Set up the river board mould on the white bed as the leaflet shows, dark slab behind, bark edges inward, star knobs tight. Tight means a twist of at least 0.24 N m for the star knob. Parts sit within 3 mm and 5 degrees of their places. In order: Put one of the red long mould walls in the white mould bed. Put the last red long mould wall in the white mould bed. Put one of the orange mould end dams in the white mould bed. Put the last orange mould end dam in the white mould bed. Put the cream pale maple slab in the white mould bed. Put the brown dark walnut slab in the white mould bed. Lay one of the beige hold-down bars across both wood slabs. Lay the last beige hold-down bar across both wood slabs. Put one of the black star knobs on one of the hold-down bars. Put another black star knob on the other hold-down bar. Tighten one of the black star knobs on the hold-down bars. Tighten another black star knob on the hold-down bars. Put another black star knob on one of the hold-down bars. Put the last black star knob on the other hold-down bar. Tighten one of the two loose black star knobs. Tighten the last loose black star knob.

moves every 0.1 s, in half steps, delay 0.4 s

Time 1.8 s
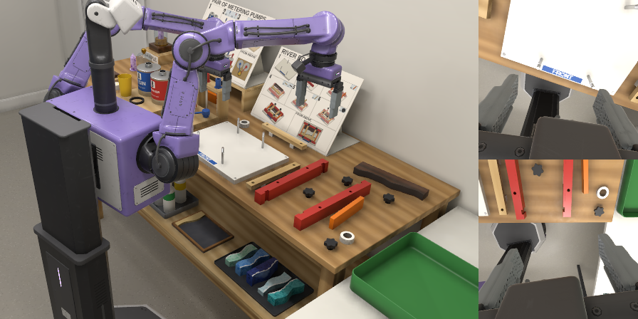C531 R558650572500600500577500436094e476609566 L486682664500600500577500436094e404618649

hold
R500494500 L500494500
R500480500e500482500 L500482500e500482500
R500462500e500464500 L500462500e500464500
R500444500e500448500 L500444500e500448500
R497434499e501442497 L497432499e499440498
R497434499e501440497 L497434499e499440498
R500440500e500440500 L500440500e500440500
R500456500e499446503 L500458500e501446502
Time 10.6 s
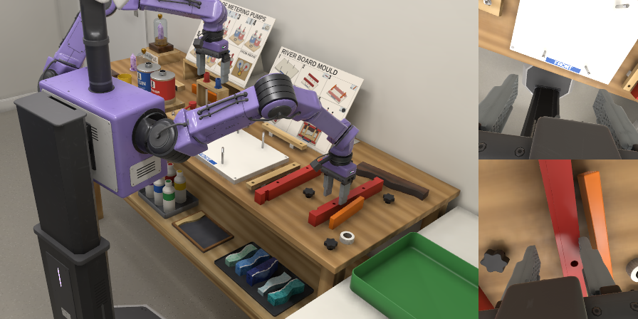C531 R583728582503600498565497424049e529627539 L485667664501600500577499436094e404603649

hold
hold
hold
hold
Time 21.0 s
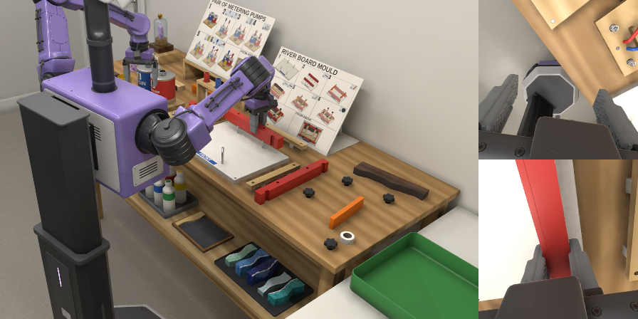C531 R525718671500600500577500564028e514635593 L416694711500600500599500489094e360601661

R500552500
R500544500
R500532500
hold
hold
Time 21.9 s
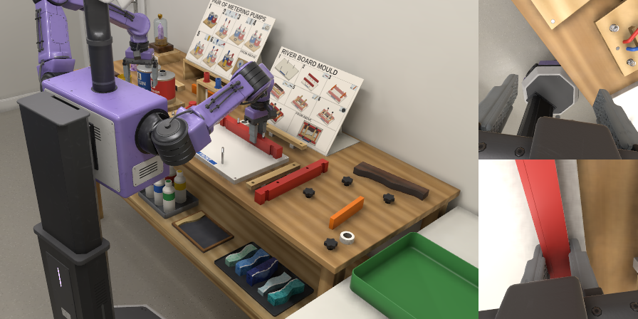C531 R525729671500600500577500564028e514640595 L416694711500600500599500489094e360601661

hold
hold
R499482498
R499452498e504480485
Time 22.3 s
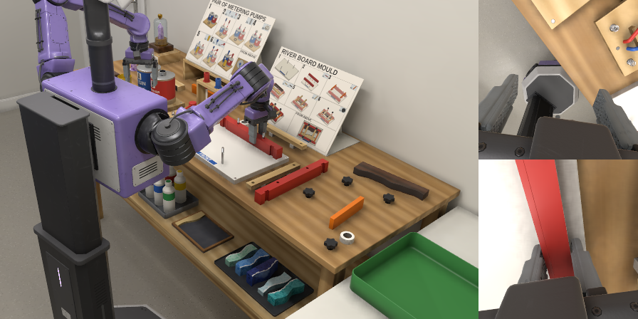C531 R525729671500600500577500564046e514641595 L416694711500600500599500489094e360601661

R507418486500510500500
R517398464500526500500
R534402428500552500500
R553428390500580500500
R566460360501602502500
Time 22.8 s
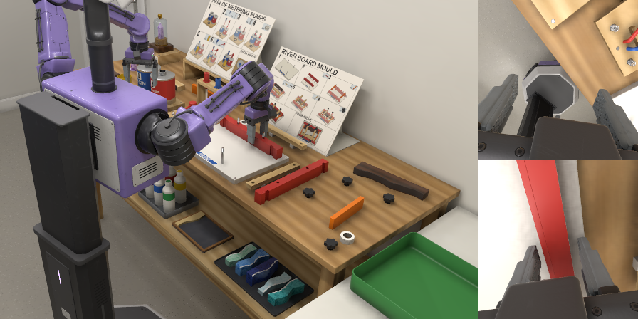C531 R525727671500600500577500564048e514640595 L416694711500600500599500489094e360601661

R576490343499618503500
R579512335499626503500e518442390
R578526333499628503500e511454399
R576532339498624501500e506462408
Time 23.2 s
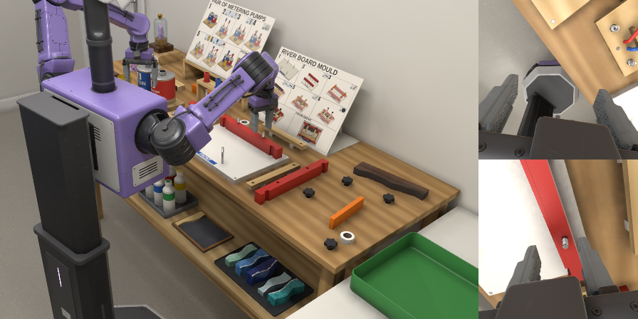C531 R529713663500600501588499547048e516629585 L416694711500600500599500489094e360602661

R571536347498618501500
R562532366498602501500
R549528392498580501500
R535520424498554501500
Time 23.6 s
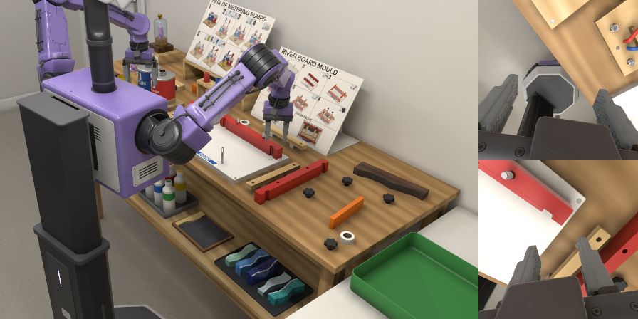C531 R541712640500600501599500486048e519618568 L416694711500600500599500489094e360602661

R520512456
hold
R503502492500506500500
hold
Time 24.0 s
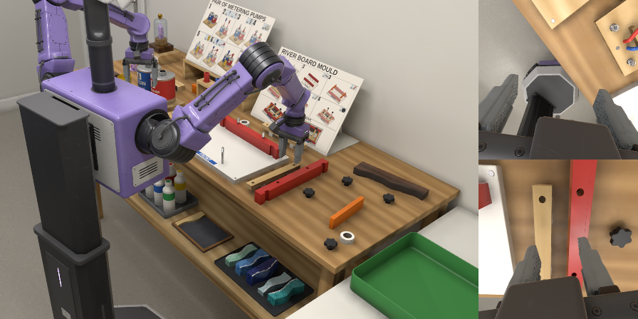C531 R551717619500600501576501435048e519614558 L416694710500600500599500489094e360602661

hold
hold
R500528500
R501556502497500499500
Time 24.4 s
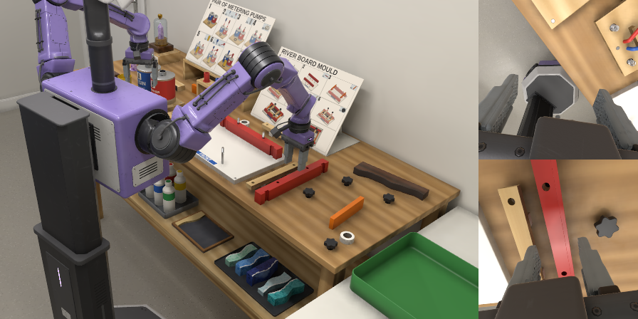C531 R554719613500600501567500426048e518613556 L416694711500600500599500489094e360602661

R500572500
R501570502
R500558500
R500544500
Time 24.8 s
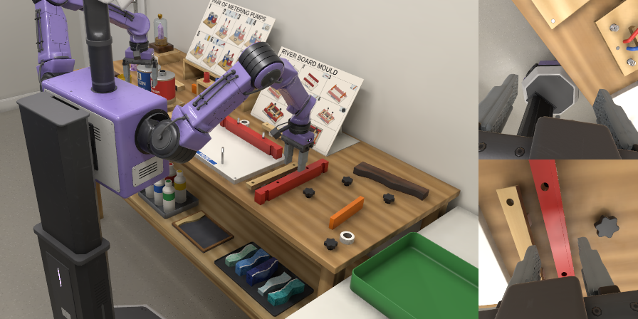C531 R554720613500600501567501425048e519614556 L416694711500600500599500489094e360602661

R500528500
hold
R500506500
hold
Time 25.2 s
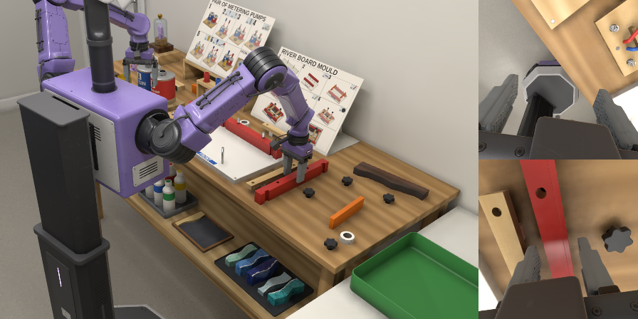C531 R554731613500600499567500425048e521618561 L416694711500600500599500489094e360602661

hold
hold
R500500500500500500460
R500500500500500500460e505504491
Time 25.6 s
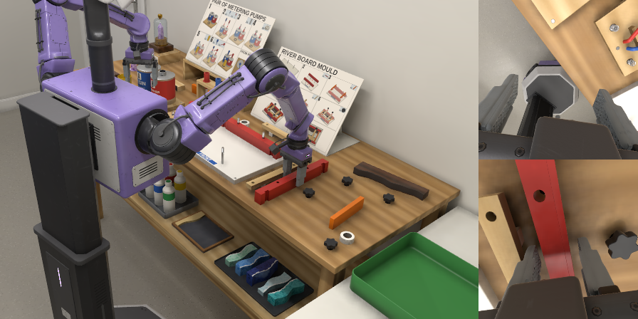C531 R554734613500600500567500425048e522620563 L416694711500600500599500489094e360602661

R500500500500500500464e505504491
Re504502494
R498494501
R494470502500496500500
R483440507500490500500
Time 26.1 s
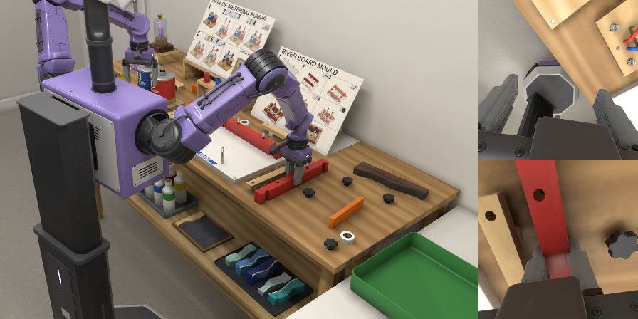C531 R554734613500600500567500425027e522620562 L416694711500600500599500489094e360602661

R454410515500474500500
R419392524500454500500
R383398533500436500500
R360410539500420500500e458452468
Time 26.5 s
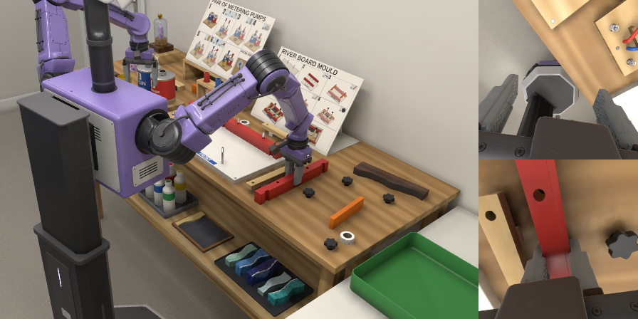C531 R553733613500600500567500426028e522620561 L416694711500600500599500489094e360602661

R348430542500412500500
R343444544500406500500
R344456548501404502500
R346464551501404502500
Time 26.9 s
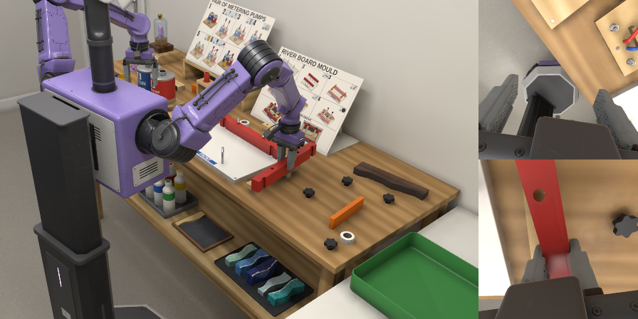C531 R544719616500600500580500440028e516612557 L416694711500600500599500489094e360602661

R353470559499404503500e489500540
R361476567500404500500e491508554
R375486578500406500500e496520571
R391496586501410502500
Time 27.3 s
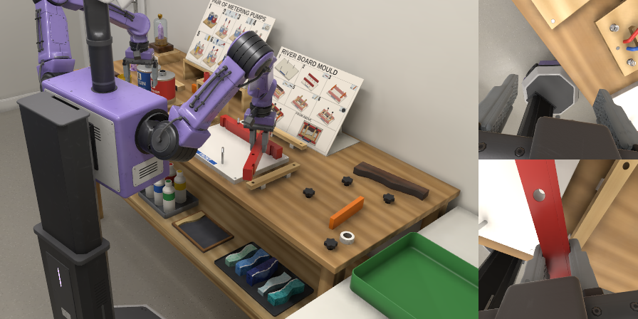C531 R521710623501600500598499483028e511606555 L416694711500600500599500489094e360602661

R419510579501426502500
R445522565501446502500
R470522541501468502500
R484514524
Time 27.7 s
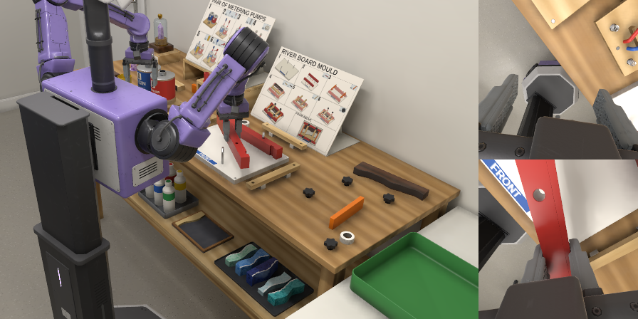C531 R500706633501600500595499532028e509607562 L416694711500600500599500489094e360602661

hold
hold
hold
hold
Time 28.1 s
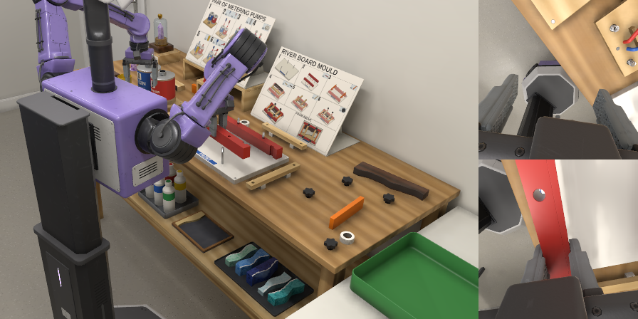C531 R490708643500600499579500562028e509611573 L416694711500600500599500489094e360602661

R495500504
R491500510
R484502518500498500500
R480502524
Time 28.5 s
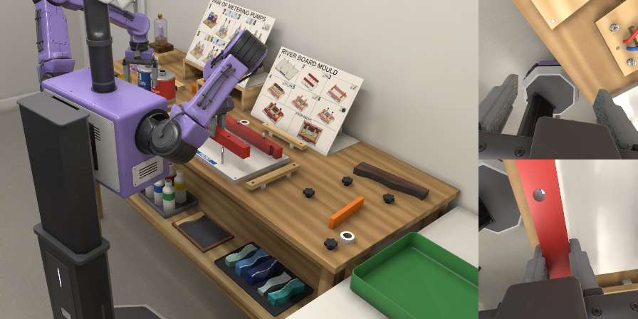C531 R489709645500600500577500564028e509612575 L416694711500600500599500489094e360602661

R478504525
R480502524502500499500
R484502518
R490502511
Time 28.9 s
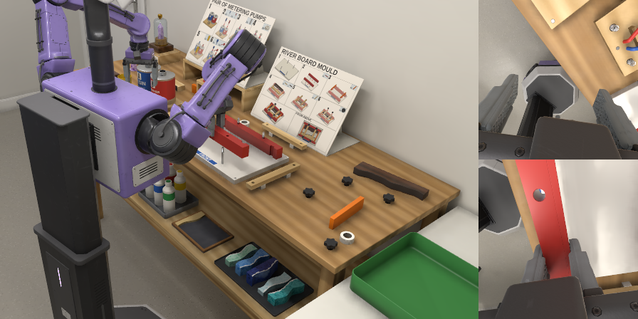C531 R488710646500600500577500564028e508612576 L416694711500600500599500489094e360602661

R494506507
R497514503
R498520501
R500524500
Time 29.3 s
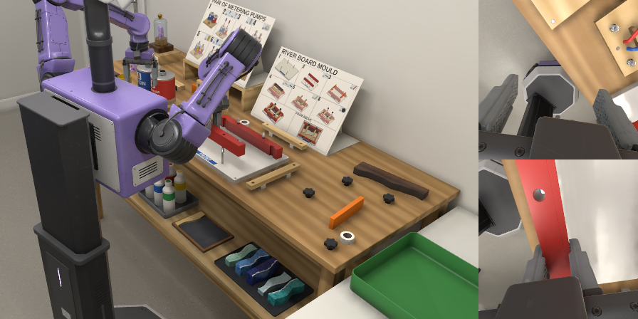C531 R485710650500600500577500564028e506613580 L416694711500600500599500489094e360602661

R499526498
R499524498
R497520499
R497514499
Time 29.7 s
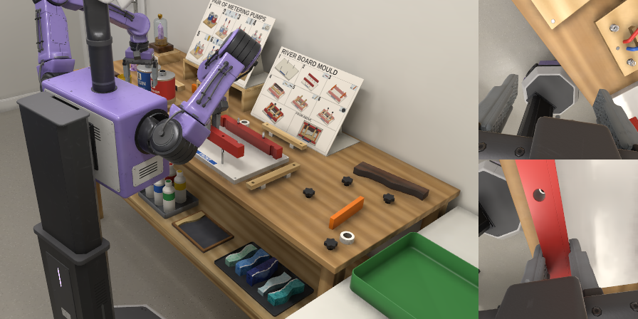C531 R484713651500600500577500564028e506614582 L416694711500600500599500489094e360602661

hold
R499502498
R501498497
R504498498
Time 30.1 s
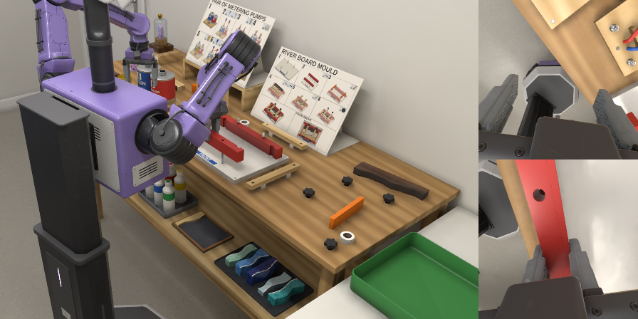C531 R484717650500600500577500564028e506615583 L416694711500600500599500489094e360602661

hold
R503500503
hold
R497500503
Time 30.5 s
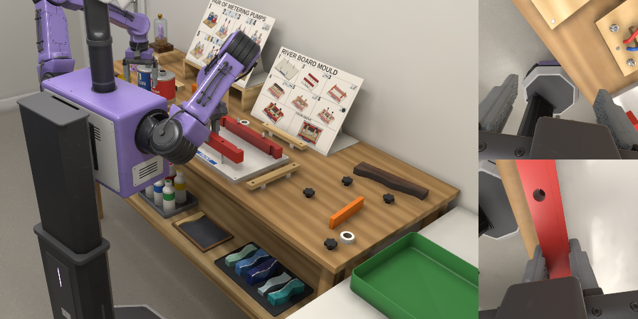C531 R484717650500600500577500564028e505616584 L416694711500600500599500489094e360602661

hold
R496498500
R497500499
R499502498
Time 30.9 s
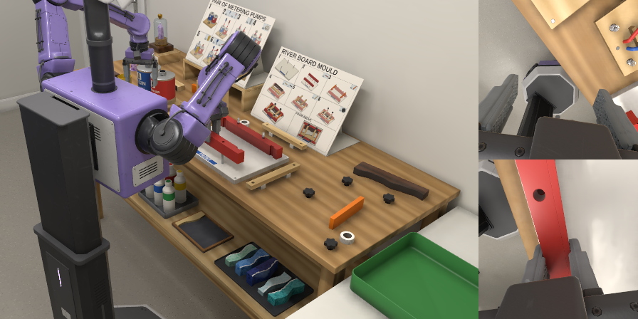C531 R485718650500600500577500564028e506616584 L416694711500600500599500489094e360602661

hold
hold
hold
hold
R500516500
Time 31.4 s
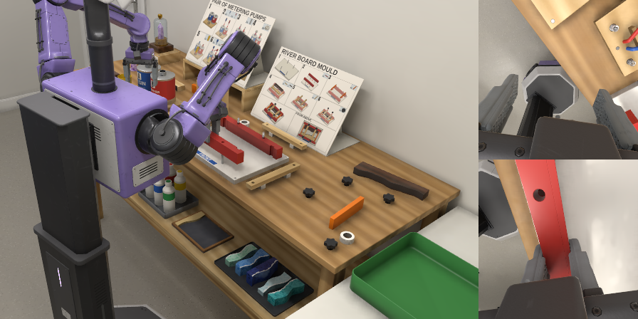C531 R484718651500600500577500564028e505616584 L416694711500600500599500489094e360602661

R499534498e506520515
R499550498
R499554498
R499544498
R499532498
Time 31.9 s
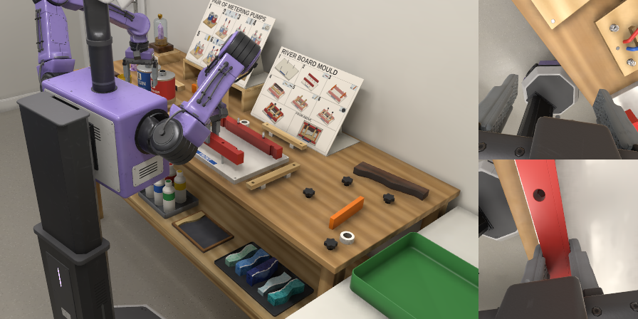C531 R484719651500600500577500564028e506616584 L416694711500600500599500489094e360602661

hold
R499508498
R500502500
hold
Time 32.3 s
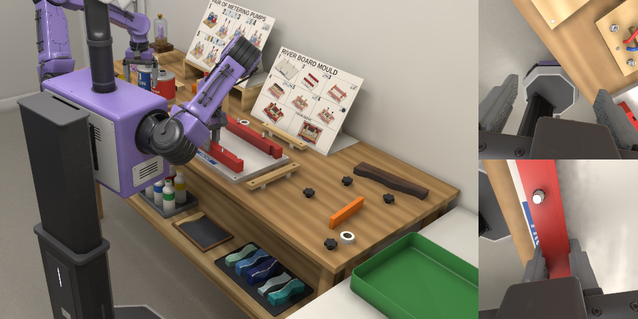C531 R484727650500600500577500564028e506620588 L416694711500600500599500489094e360602661

hold
R500500500500500500512
hold
hold
hold
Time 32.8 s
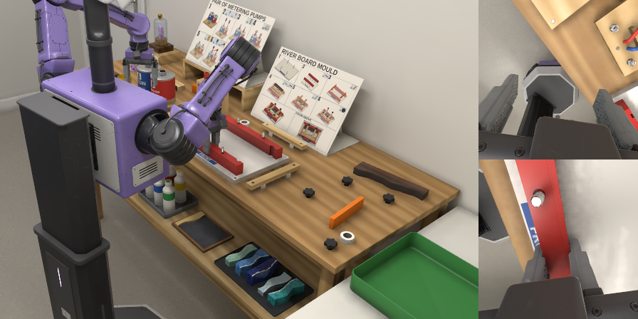C531 R484729650500600500577500564028e506621589 L416694711500600500599500489094e360602661

R501496497
R504474489
R514448477
R536432447
R558428418
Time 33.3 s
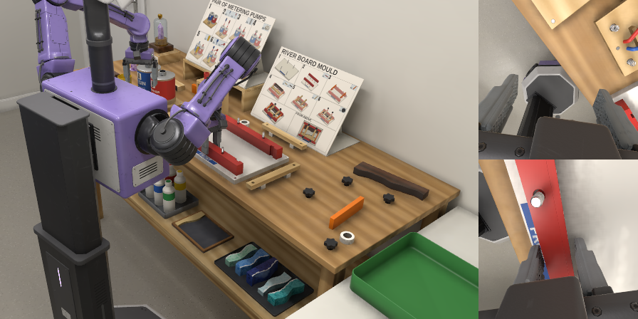C531 R484729650500600500577500564040e506621589 L416694711500600500599500489094e360602661

R585440394e553464370
R602454382e558478357
R614470381498504501500e557494355
R622484384498510501500e550506359
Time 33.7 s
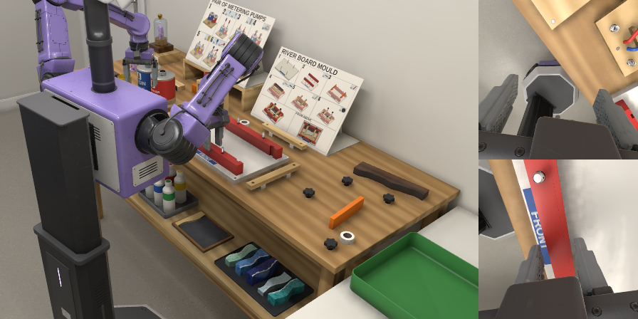C531 R487722646500600501577499564040e507617584 L416694711500600500599500489094e360602661

R628492388498518501500e540514365
R632498393498528501500e530520374
R636502396497540499500e520522385
R639506399497550499500e513524399
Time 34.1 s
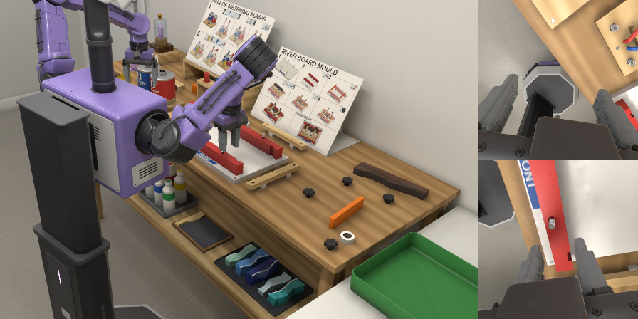C531 R503715629500600501577499564040e515613563 L416694711500600500599500489094e360602661

R643508401497558499500e508522412
R645508407497564499500e505522426
R648510408497570499500
R650510409497576499500
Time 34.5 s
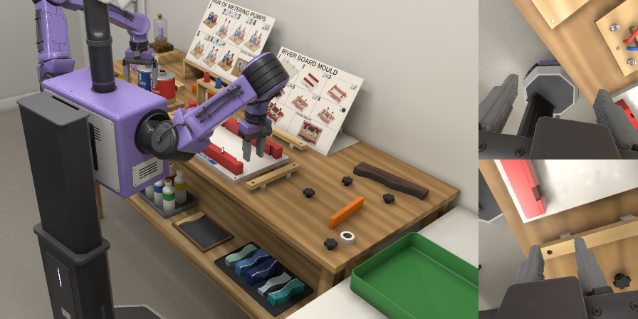C531 R523714613500600501586500551040e521615543 L416694711500600500599500489094e360602661

R650512409497580499500
R651512411499584498500e507518482
R653512410499588498500e514522492
R651512411499590498500e518526501
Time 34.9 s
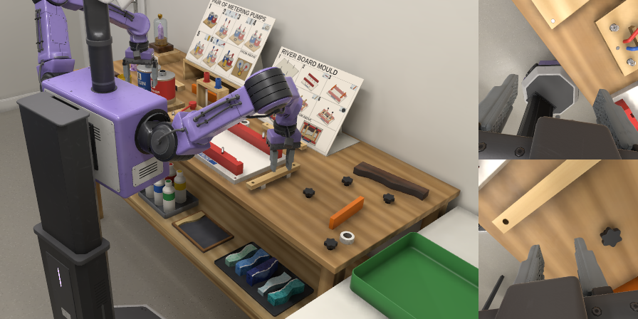C531 R544715600500600501598500521040e522619530 L416694711500600500599500489094e360602661

R644512414497588499500e520526511
R633510419497582499500e523528518
R610508431497570499500
R584506446499554498500
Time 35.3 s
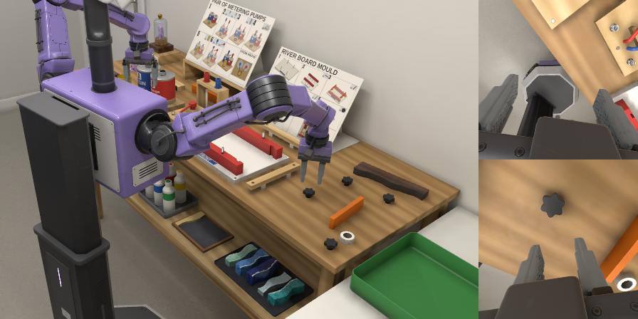C531 R567717587499600501597501477040e523622526 L416694711500600500599500489094e360602661

R552504464499536498500
hold
hold
hold
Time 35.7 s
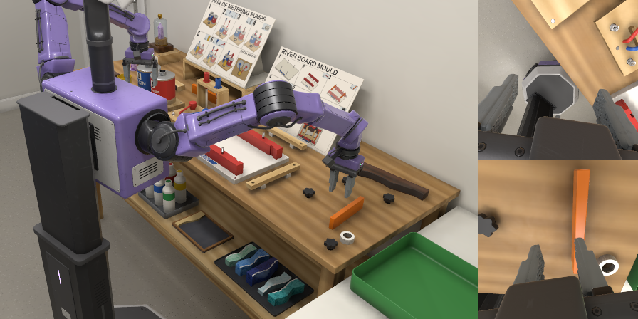C531 R586718575499600500580501440040e527626528 L416694711500600500599500489094e360602661

hold
hold
R502528499499500498495
R503556501
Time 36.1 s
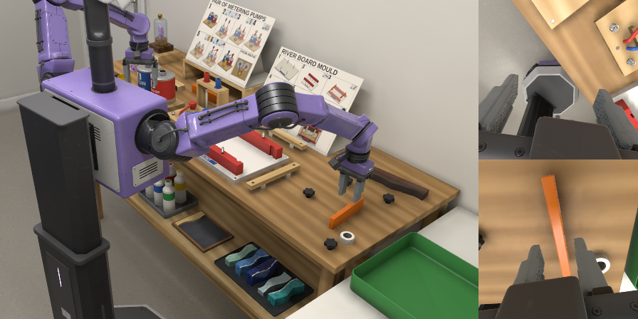C531 R591719572500600500572500431040e528627529 L416694711500600500599500489094e360602661

R503574501
R503572501
R502558499
R500544500
R499528498
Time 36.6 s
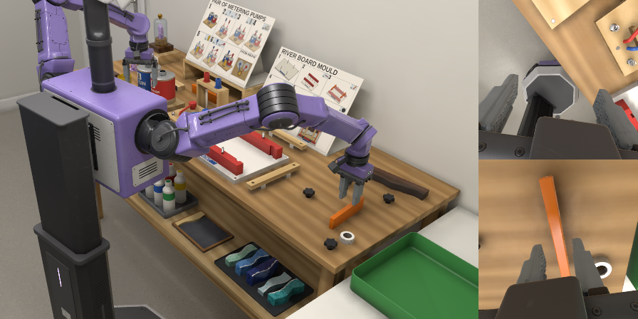C531 R591723572500600500572500431035e529628530 L416694711500600500599500489094e360602661

hold
hold
hold
hold
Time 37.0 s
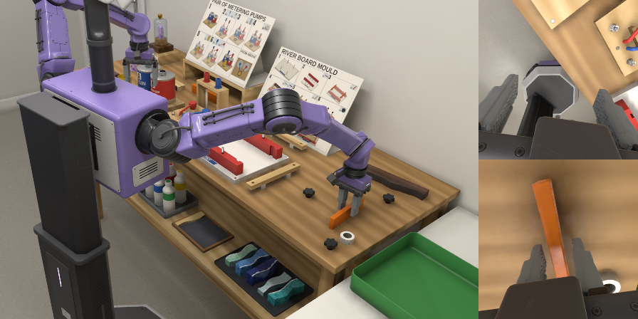C531 R591732572500600500572499431035e531633533 L416694711500600500599500489094e360602661

hold
R498500501500500500465
hold
hold
R500500500
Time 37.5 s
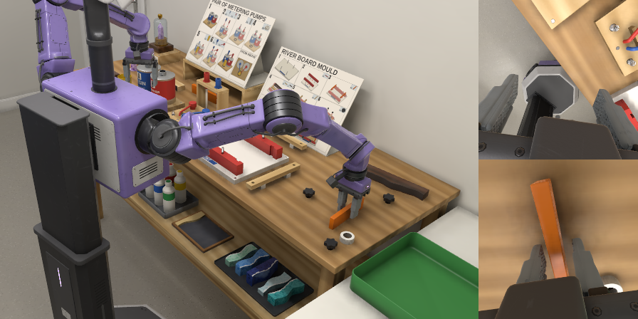C531 R591734572501600500572499431035e532633533 L416694711500600500599500489094e360602661

R494488507e497496493
R484468518
R460448539
R433438566500502500500
R410438589500504500500
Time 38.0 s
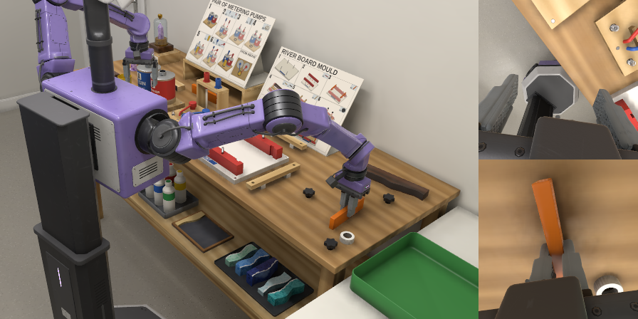C531 R591734572501600500572499431014e532633533 L416694711500600500599500489094e360602661

R394446602e465434541
R386454610501506502500e466440547
R383460613501506502500e465446554
R382464614501506502500e464450563
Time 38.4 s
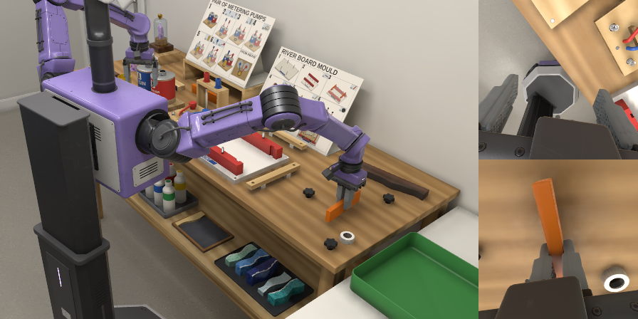C531 R587728576501600500572499431014e529629533 L417694710500600500599500489094e360602661

R382466614501506502500e461454571
R381468617501506502500e460458574
R379470618501508502500e458464579
R379472618e456468580
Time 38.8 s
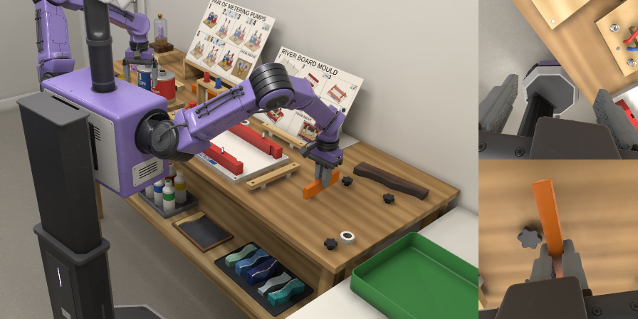C531 R571720592501600500570499429014e524619540 L416694711500600500599500489094e360602661

R381474617500506500500e453474583
R382474614500506500500
R383476613
R394478602501504502500
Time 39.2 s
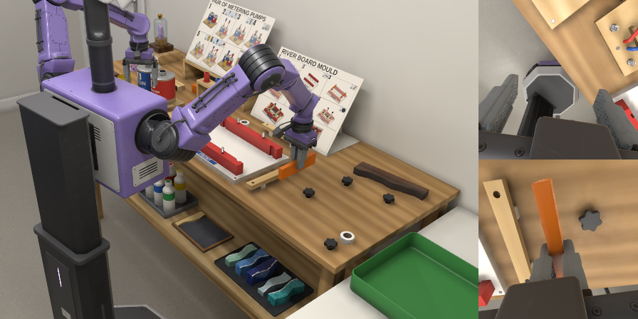C531 R553715610501600500568499426014e518612551 L416694711500600500599500489094e360602661

R412482584
R437486560
R463492536
hold
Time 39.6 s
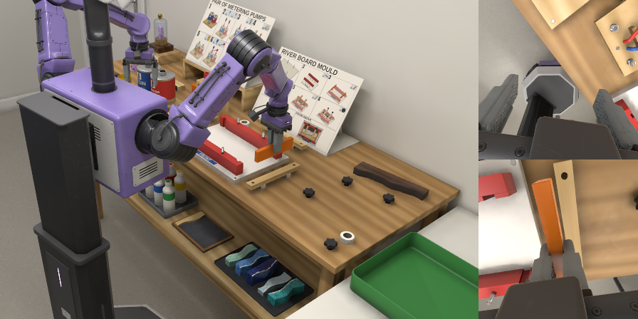C531 R535711627501600500565499424014e510608564 L416694711500600500599500489094e360602661

hold
hold
hold
R500528500
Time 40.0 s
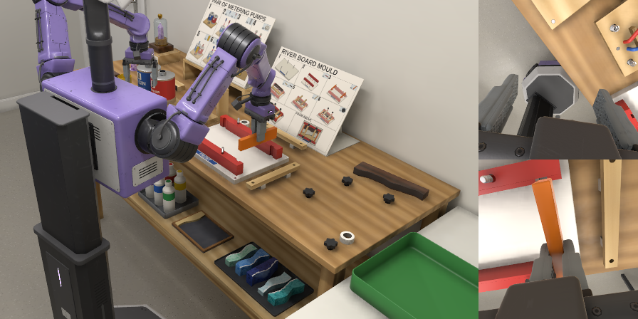C531 R524709638501600500564499423014e505607572 L416694711500600500599500489094e360602661

R500554500
R500564500e517526525
R500552500
R500538500
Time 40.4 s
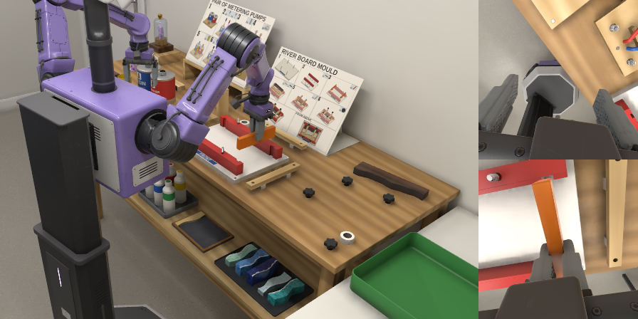C531 R523709639500600500564500423014e504607572 L416694711500600500599500489094e360602661

R499528498
R499518498
hold
hold
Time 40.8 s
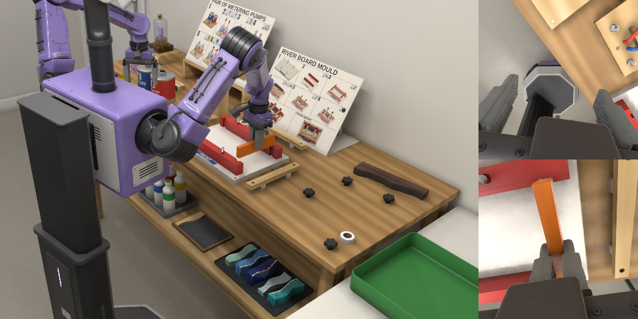C531 R523718639500600500564500423014e506610575 L416694711500600500599500489094e360601661

hold
hold
hold
R500514500
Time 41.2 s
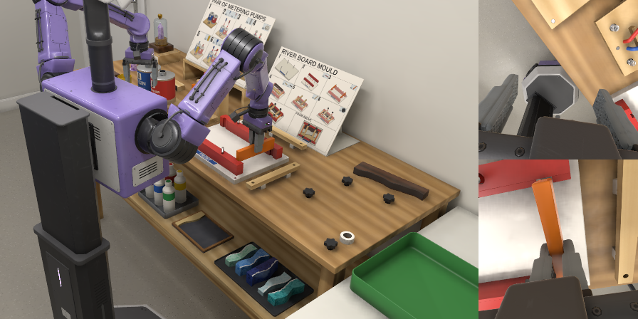C531 R523720639500600500564500423014e507612577 L416694711500600500599500489094e360601661

R500528500
R500540500
R500542500
R500536500
R500526500
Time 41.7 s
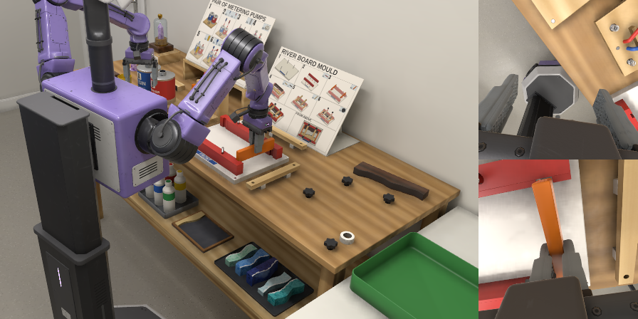C531 R523721639500600500564500423014e507612577 L416694711500600500599500489094e360601661

R500516500
hold
hold
hold
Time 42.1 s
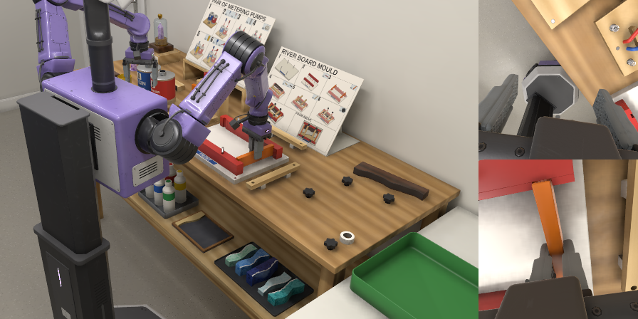C531 R523727639500600500564500423014e508615580 L416694711500600500599500489094e360601661

R499500498500500500512 L500500500500500500460
L500500500500500500460
L500500500500500500460
hold
hold
